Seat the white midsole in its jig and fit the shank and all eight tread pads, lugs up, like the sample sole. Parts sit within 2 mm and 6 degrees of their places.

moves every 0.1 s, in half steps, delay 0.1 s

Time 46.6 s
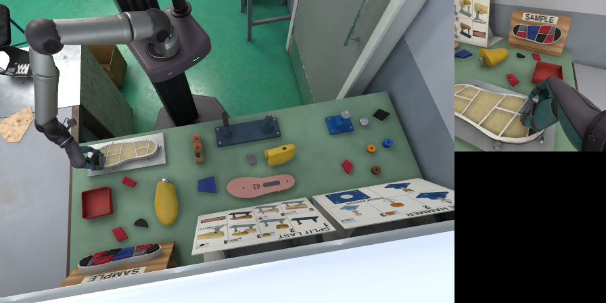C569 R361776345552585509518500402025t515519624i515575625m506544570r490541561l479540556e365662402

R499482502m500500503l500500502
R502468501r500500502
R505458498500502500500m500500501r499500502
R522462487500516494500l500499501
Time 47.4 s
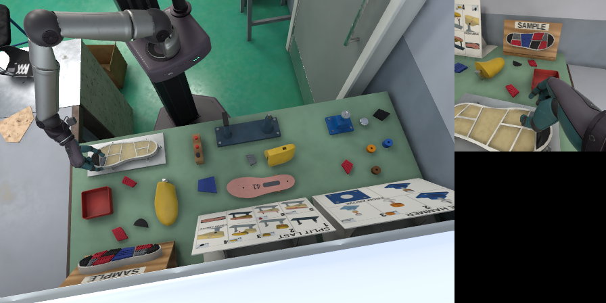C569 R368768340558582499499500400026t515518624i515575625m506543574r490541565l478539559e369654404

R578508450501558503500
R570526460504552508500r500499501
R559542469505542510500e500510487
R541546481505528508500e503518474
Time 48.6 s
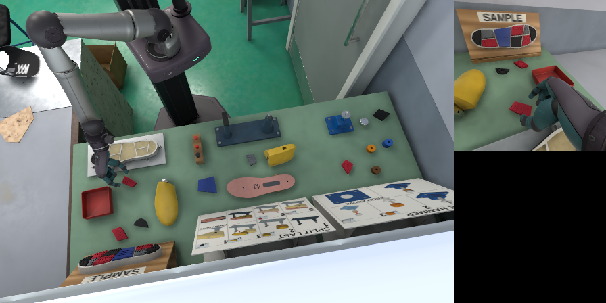C569 R385777328548585478458500409026t515518624i515575625m506543574r490540566l479539560e371654400

R518532492
R523538489
R518532492
R512518496e500516487
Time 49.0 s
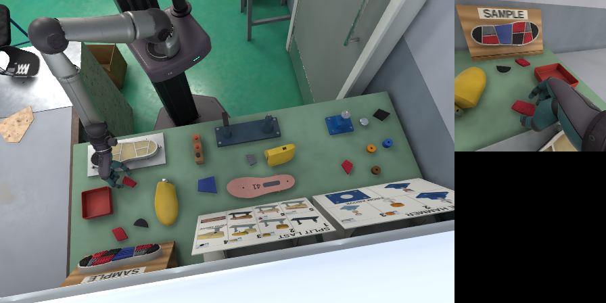C569 R388782327548585478458500409026t515518624i515575625m506543574r490540566l479539560e372658395

R506508500
hold
hold
Rt500506500i500494500
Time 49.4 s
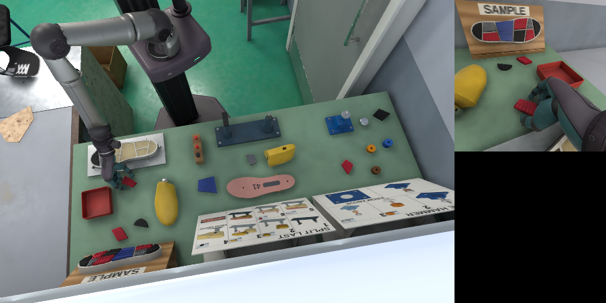C569 R388784327548585477458500409026t515518624i515575625m506543574r490540566l479539560e372659395

Rt500512500i500488500
R502496501i500488500
Rt500502500i501497500
Rt500505499i501494498m500500498r500500498l500500498
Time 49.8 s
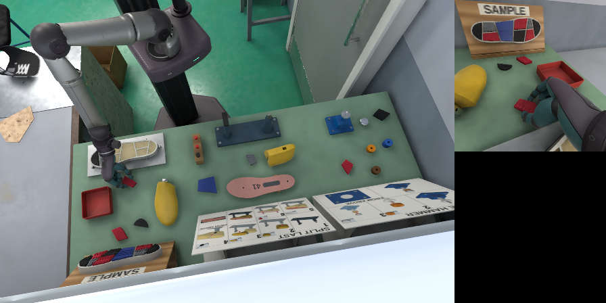C569 R388784327548585478458500409014t515526625i515567626m506543574r490540566l479539560e372659395

Rt500504498i501496498m500500497r500500497
Rt500507499i500494499l500500497
Rm500500497r500500497
R501496503t501506499m500500497r500500497l500500498
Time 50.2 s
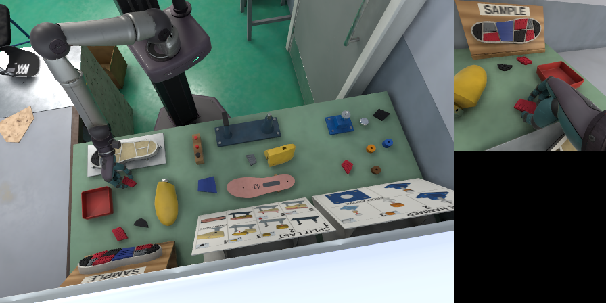C569 R389783326548585478458500409014t515527624i515566626m507544571r490540563l479539557e372659395

R501478503m500500497l500501498
R502456507500498500500
R505432526498488495500m500500498r500501499l500501498
R513418552495476490500
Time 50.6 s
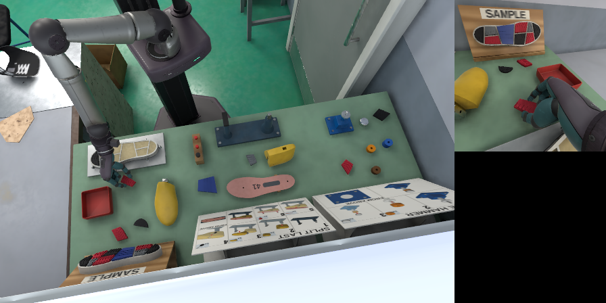C569 R389776329550584479461500408014t515527624i515566626m507544568r490540560l478541554e373654399

R521426582496460488500i501493498
R530444609497448490500t500507499i501492498m500500499r499501499
R538470627500438494500t500508498i501491497m500501498r499501498l500500499
R542488633501436498500t501510498m500500497l500501498
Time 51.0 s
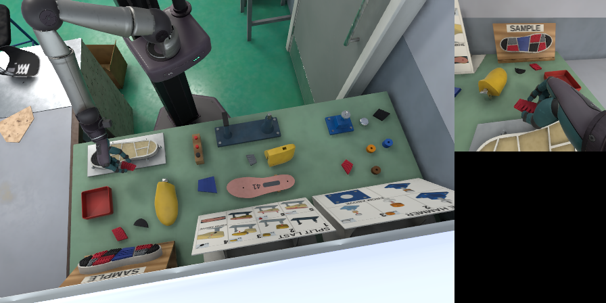C569 R393767344557581491485499401014t515526624i515566625m507544567r490541559l478541554e371647411

R540506622502440505500t501511497i501490497m500500497r500501498
R535518601500450511500t502512497i502489497m500501498r500501498
R524528567500466511500t501512497r500501498l500500499
R514532537m500501499
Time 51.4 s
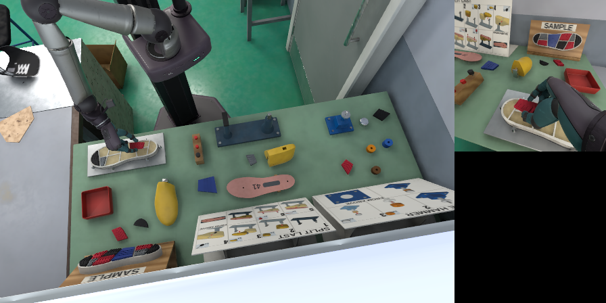C569 R399769362553584508515500401013t516527624i515566625m507545563r490542557l478542552e371645413

R507524515501492503500
hold
hold
hold
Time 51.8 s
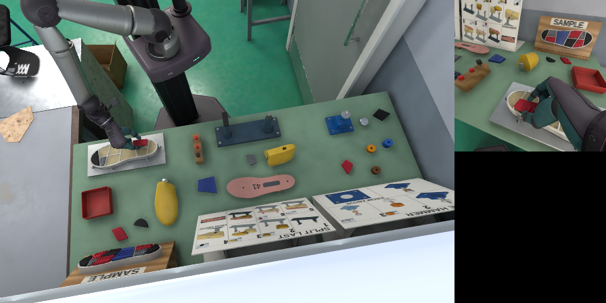C569 R399772364552585510518500402014t515527624i515566625m507545563r490543556l478541551e370647412

hold
R502508501
R504516501502500501500
R504518501
R502514501
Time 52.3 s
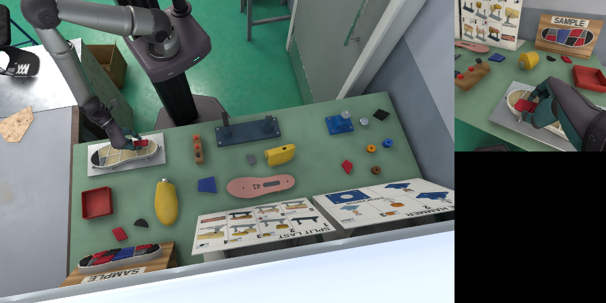C569 R400774364552585511518501402014t515527624i515566625m507545563r490543556l478541551e369648411

R502510501
R502508501
R502504501499500502500
hold
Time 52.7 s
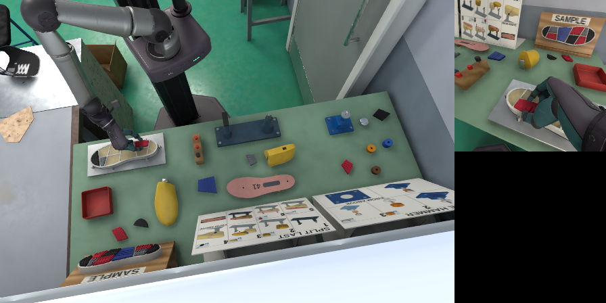C569 R400776364552585511518501402014t515527624i516565625m507545563r490543556l478541551e368650411

hold
hold
R502500501500500500500
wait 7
Rt501508498i500493498
Rt500502500i500498500
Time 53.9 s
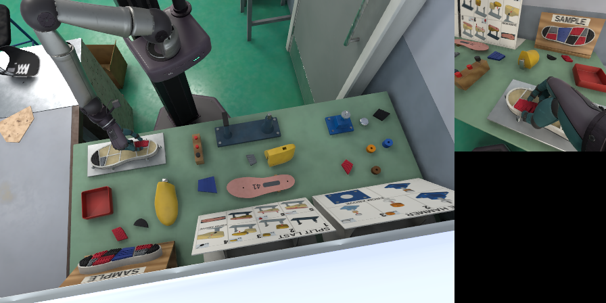C569 R400776364552585510518501402014t515527624i515565625m507545563r490543556l478541551e368650411

R501502503t500499500i500501500
Rt500497500i500503500
Ri500503500
hold
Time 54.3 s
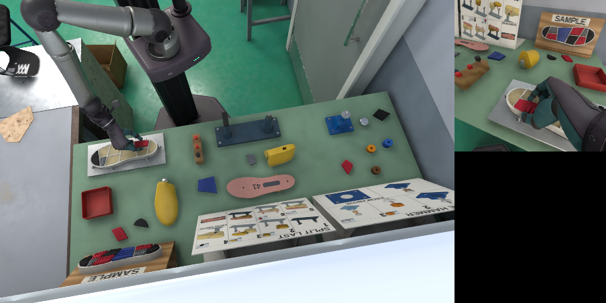C569 R400776364552585510518501402018t515524624i515567625m507545563r490543556l478541551e368650411

R502498501
R502492501
R502482501i500502500
R501466498i500501500m500500501r500500501l500500501
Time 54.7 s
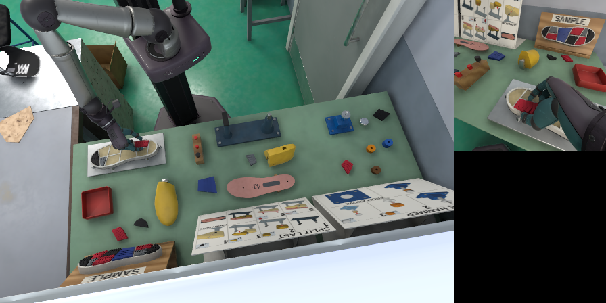C569 R400774364552585510518501402019t515523624i515569625m507545563r490543556l478541551e368649412

R498456489501504496500i500501500m500499505r500499502l501498503
R490458458503516486500m500499506r500498506
R482470423503530475500i500501500m499500506r500499504l500499503
R475482390502544467500m499500506l501498503
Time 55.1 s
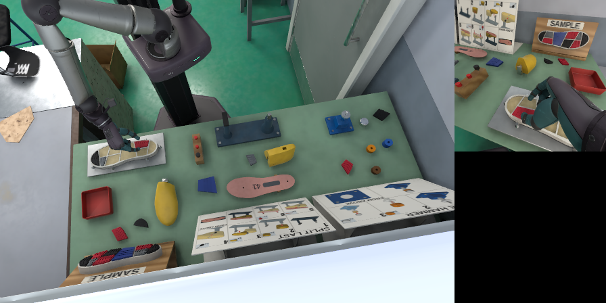C569 R398768358558581507511501401019t515523624i515570625m507544569r490541561l478540554e371646411

R472492370498552465500m500500502r500500502l501499505
R471496359496556475500m500500502
R471500355496558488500m500500502r500500502
R473504354498560495500r500500502
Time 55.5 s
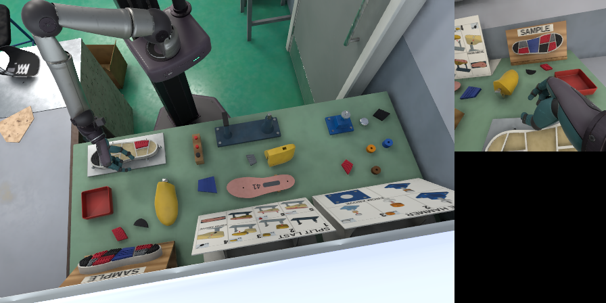C569 R394767334569571486480501402019t515523624i515571625m506544572r490541563l479538559e368653407

R475508354498560499500r500500502e501536458
R477512355499560502500m500500501e524532436
R477514355502560505500r500500502
R481516361510558514500m500500501r500499501
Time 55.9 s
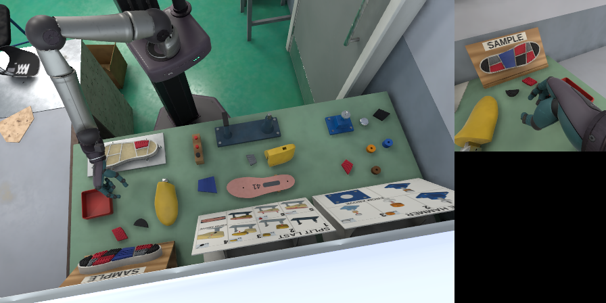C569 R389769307560571463447501415019t515523624i515571625m506544574r490541565l479539559e370659397

R482518365518554522500
R488520378521548525500
R490522394519542522500e699522380
R496524424515530518500e666532410
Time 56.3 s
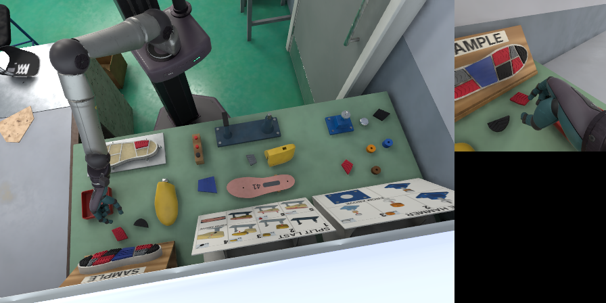C569 R385774285540581457425502434019t515523624i515571625m506544574r490540566l479539559e397660376

R499522452510518514500e619536440
R498516478
hold
hold
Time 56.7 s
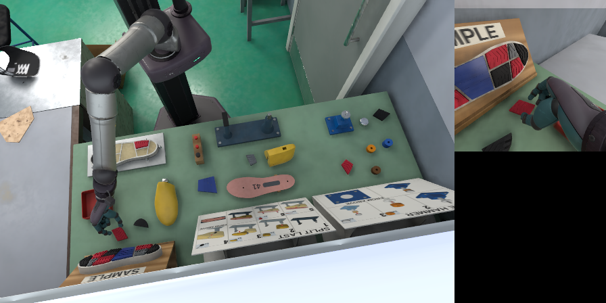C569 R385777279532585458420500440019t515523624i515571625m506544574r490540566l479539559e411665369

R501500503500502500500
hold
hold
R499502502t500489500i500510500
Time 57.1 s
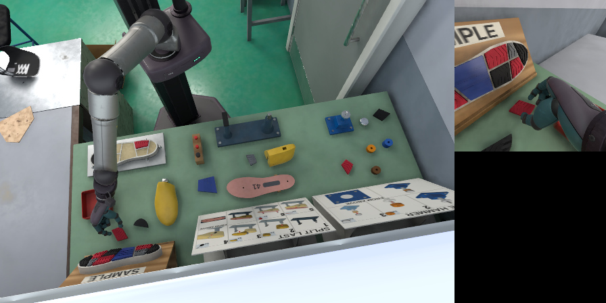C569 R385777279532585458420500440019t515523624i515571625m506544574r490540566l479539559e412665368

R498506499500502500500
R503518493e523522485
R509528488e531534480
R514530486t500499500
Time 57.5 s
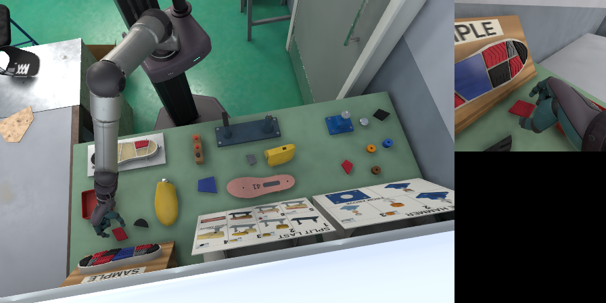C569 R385780278532585458419501441035t515513624i515580625m506544574r490540566l479539559e414668367

R511528487
R507516492
hold
hold
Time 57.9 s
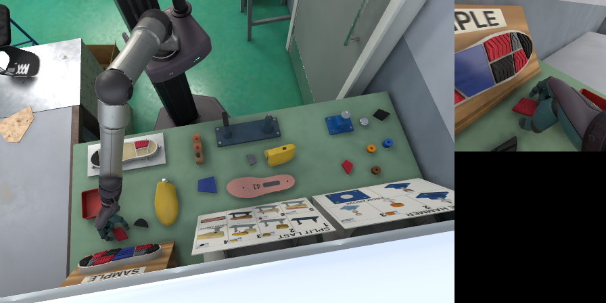C569 R387784276532585457419501441035t515512624i515581625m506544574r490540566l479539559e417672365

hold
Rt500512500i500488500
hold
R499496502t500512500i500488500e512504496
Rt499503500i500496500e512504496
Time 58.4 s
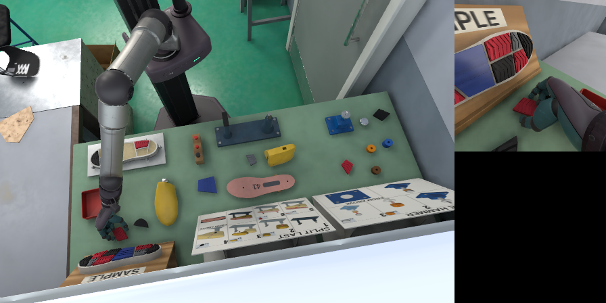C569 R387784276532585457419501441022t516521625i515571625m506544574r490540566l479539559e417673364

hold
R501498503t500505499i501494499m500500498r500500498l500501499
R501486503t501510498i501490498m500500497r500500497l501500497
R501466503t501508498i501491498m500500497
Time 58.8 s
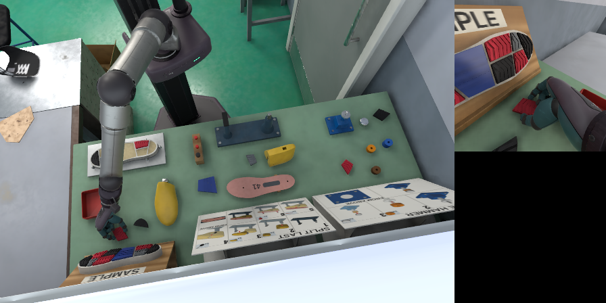C569 R387784276532585457419501441021t515522625i516570626m506544573r490540565l479539559e418672364

R495444513496508499500t500507499i500493499m500500497r500500497l501500497e526460512
R485430535491522495500t500505499i500494499m500500497r500500497e563454513
R475434557484540492500m500500497l500501498e612470508
R466446573478554490500t501506499i501493499m500500497r500501498e659508502
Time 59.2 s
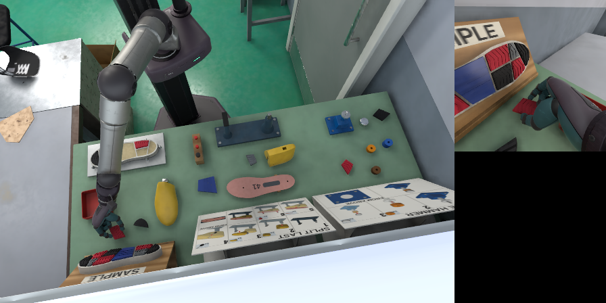C569 R385775278530583453415500447020t515522624i515570626m506544569r490540561l479539555e427666366

R459462581476562491500t501507499i501492499m500500497l500501499e696560501
R458472583475566493500t501509498i501491498m500500497r500501498l500501498e707606507
R458474583477568498500t500510498i501490498m500500497r500501498e681612518
R458474583483570500500t500511498i501489497m500501498r500501498l500501498e633582526
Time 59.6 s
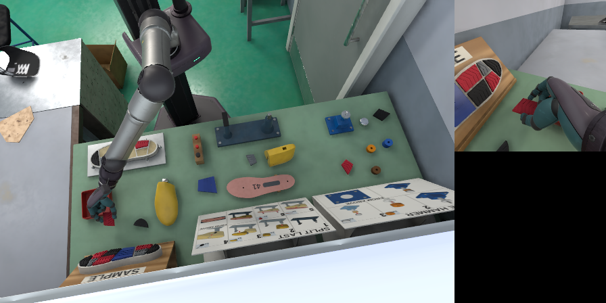C569 R378769292514575435402501481020t516522624i515569626m506544566r490541559l479540553e459678367

R458478583491570501500t501512498i502488497m500501498r500501498l500501498e583544524
R456484584496572500500
R456486584499572502500r499501498
R456490584501572503500m500500499e477448504
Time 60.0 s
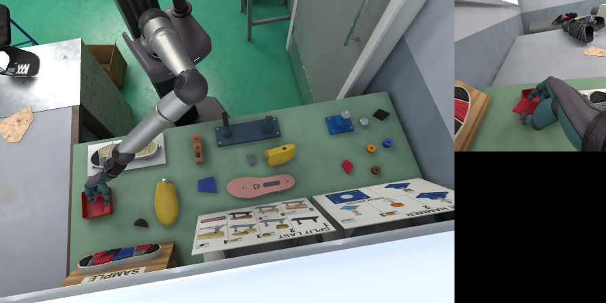C569 R369765305486571431402501522020t516522624i515569625m506545563r490542557l478542551e469681371

R456490584502572501500e450438496
R454488583502572501500e426432492
R453486581503572499500e401424491
R454486577508572495500e371420492
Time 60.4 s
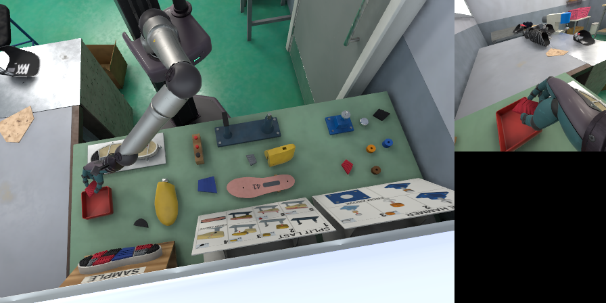C569 R361764320458571443420501560020t516522624i516569625m506545563r490542556l478542551e459670370

R453486574511570487500e347422498
R452484572514568480500e333432506
R454484566513562477500e338450512
R459484557510556478500e353466518
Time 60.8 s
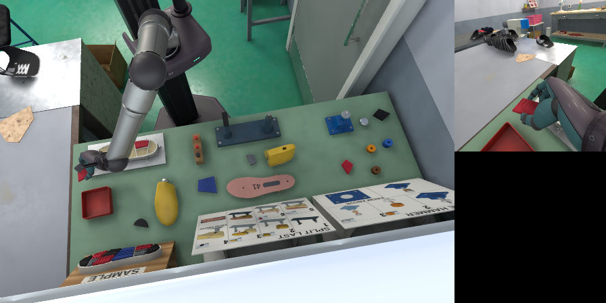C569 R352762333445577468451501587020t516522624i516569625m506545563r490542556l478542551e433658370

R465488547507544481500e382480518
R474490535506532485500e413490517
R485494524504520489500t501511498i501491498r500501499e446496512
Rt501507499i500494499r500501500e472498507
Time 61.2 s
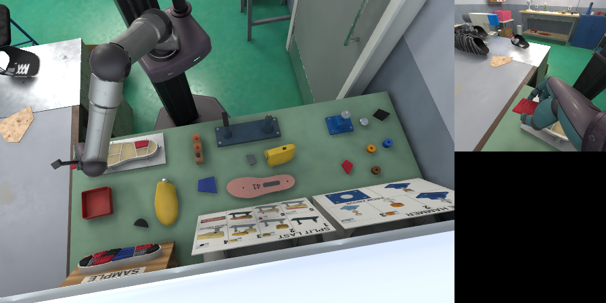C569 R346760341448584485474500597020t516522624i516569625m506545563r490542556l478542551e417655373

Rt501506499i500495499m500500502r500500501l500500501
Rm500499503r500499502l500499502
Rt500506499m500499503r500499502
Rr500499502l501499502
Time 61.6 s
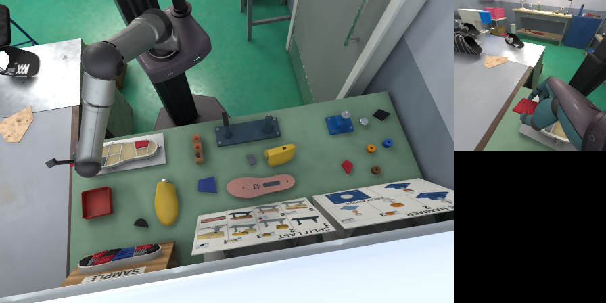C569 R346760342449585488477500597021t516522624i515570626m506544565r490542557l478541552e415655373

hold
hold
B501503500
B505511500
B510523500
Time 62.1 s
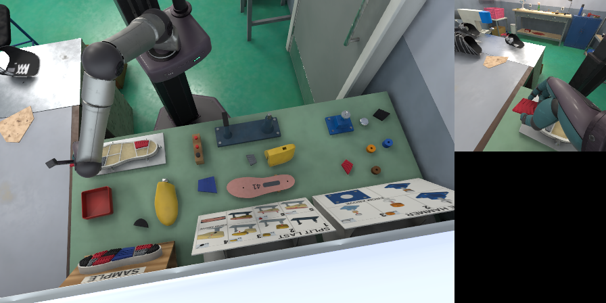C569 R347760342449585488477500597020t516522624i515570626m506544566r490541559l479540554e417655374

B516535500
B520544500
B523551500
B524555500
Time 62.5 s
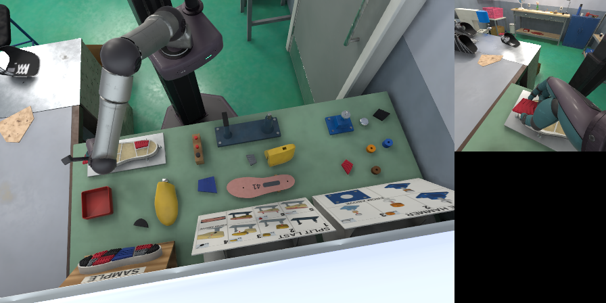C569 R365760346449585487477500597020t516522624i515570626m506544566r490541559l479540554e437655378

B525556500
B524555500
B523551500
B520544500
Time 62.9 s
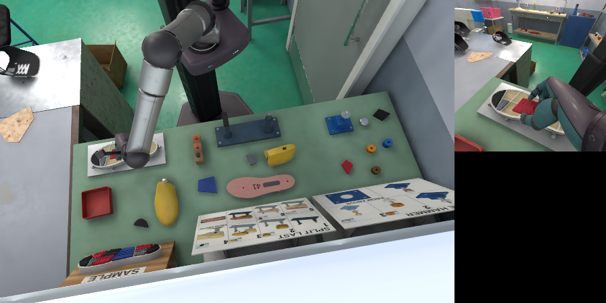C569 R391760351449585488477500597020t516522624i515570626m506544566r490541559l479540554e463655383

B515535500
B510524500
B505512500
hold
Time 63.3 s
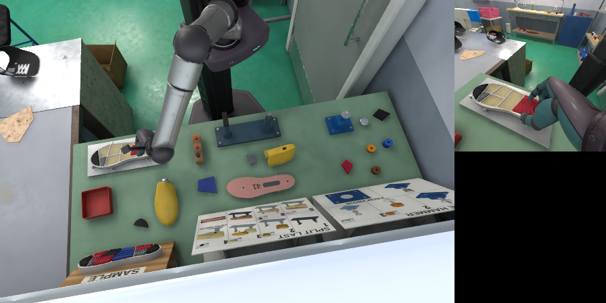C569 R406760354449585487477500597020t516522624i515570626m506544566r490541559l479540554e475655385

hold
hold
hold
hold
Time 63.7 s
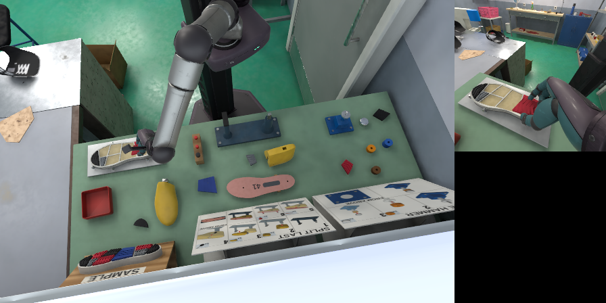C569 R405760354449585488477500597020t516522624i515570626m506544566r490541559l479540554e475655385

hold
hold
R497500503
R483504500499500504500e484508498
R463510497498500506500e467516498
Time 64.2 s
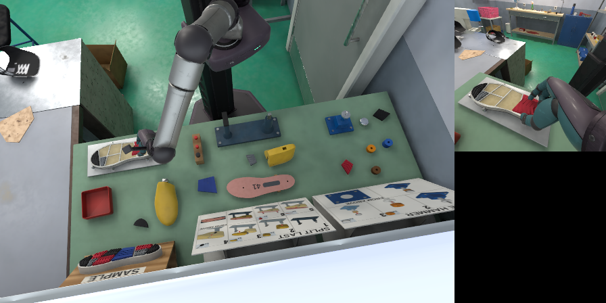C569 R405760354449585488477500597020t516522624i515570626m506544566r490541559l479540554e474655385

R436518493497500507500t499505499m500500501
R414524491497500507500
R392528485
R380532485499500502500
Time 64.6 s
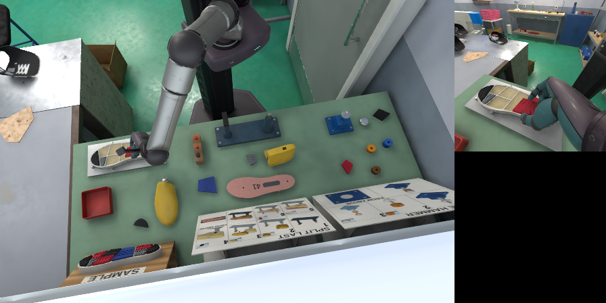C569 R394763352445583487477500597020t515521624i515570626m506544566r490541559l479540554e466662383

R384530485500500496500t500507499i501493498
R400528488501500492500t501508499i501491498m500500499r500501499l500500499
R434526495t501509499m500501498r500501498l500501499
R467528498500500496500t501511498i501490498l500501498
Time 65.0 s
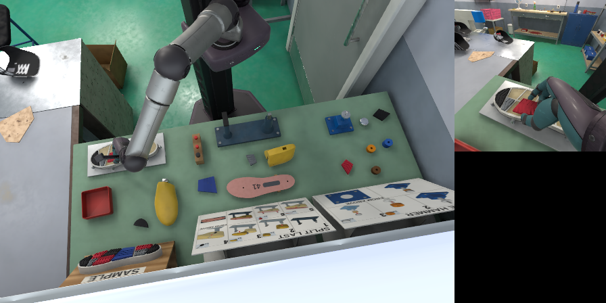C569 R375769349447584488477500597020t515521624i515569625m506544566r490542559l478540553e453674383

R489520500t501510498i501491498m500501498r500501498
Rt501506499i501494499
R501502503m500500501r500500501l501500501
Rm500499502
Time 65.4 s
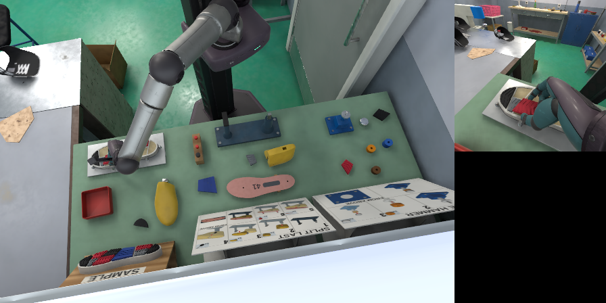C569 R372772348449585487477501597021t515522624i515569625m506545564r490543557l478541552e451676383

Rr500499502l501499502
hold
R501502503
R501508503502500501500
R501514503
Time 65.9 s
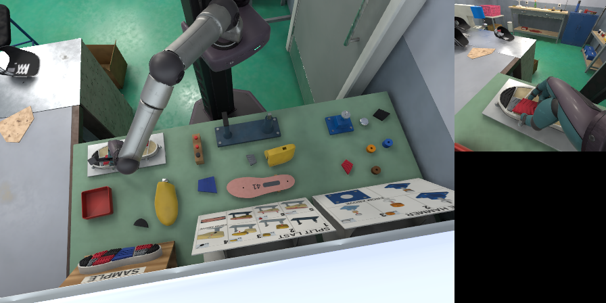C569 R372773348449585487477501597020t515521624i515570625m506544566r490542559l479540554e451677382

R502512501
R501510503
R501508503
R501506503
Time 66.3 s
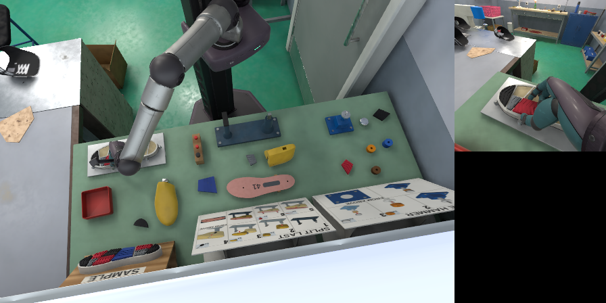C569 R373775348448585488477500597020t515521624i515570625m506544566r490542559l479540554e451679382

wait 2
Rt500504499i500496499m500500501
Rt500501500i500498500
Rt500499500i500501500m500500499
R501498503t500497500i500503500m500500499
Ri500503500
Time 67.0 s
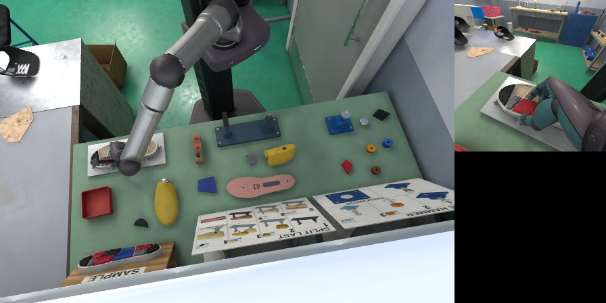C569 R373776348448585488477500597022t515520624i515570625m506544566r490542559l479540554e451679382

hold
hold
R501492503
R501482503
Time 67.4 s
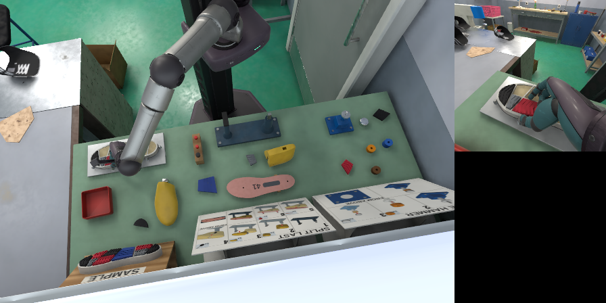C569 R373776348448585488477500597025t515518624i515573625m506544565r490542559l479540554e451679382

R504466501500498500500t500501500i500501500m500500503r500500502l500500502
R513452499500496500500m500500506r500498503l500500503e518462503
R546450485500484500500m500500506r500498504e542442501
R584456474501472498500m500500505r500498503l500500502e566430499
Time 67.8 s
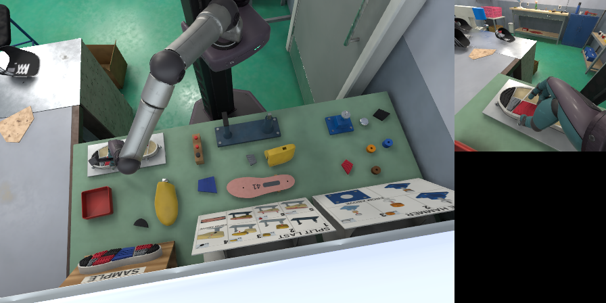C569 R375769348449585487474500597025t515519624i515574625m506544571r490540562l479540556e454673383

R620462459501460498500m500500503r500500502l500500502
R640462456501454498500r500500502
R648460453501450498500m500500501
R652460454501450498500m500500501r500500502l500499501
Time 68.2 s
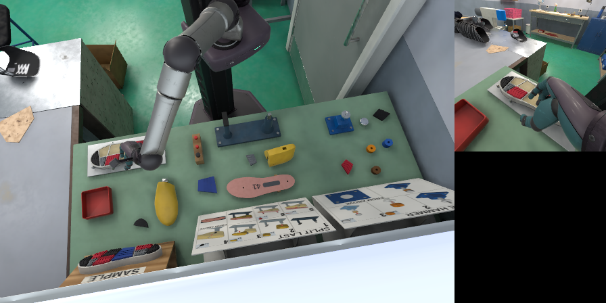C569 R398762339455585474450500587025t515519624i515574625m506544573r490540565l478540558e470659384

R652464454501448498500
R652468454501448498500
R653478457501448498500l501500501
R657488458501446498500l501500501e580466521
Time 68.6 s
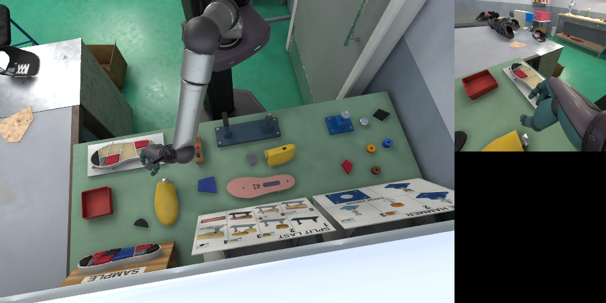C569 R424757331465586462426500567025t515519624i515574625m506544574r490540566l478539559e484648388

R657494462503446499500
R657496462503444499500
R657496467503444499500
R659496469501444498500
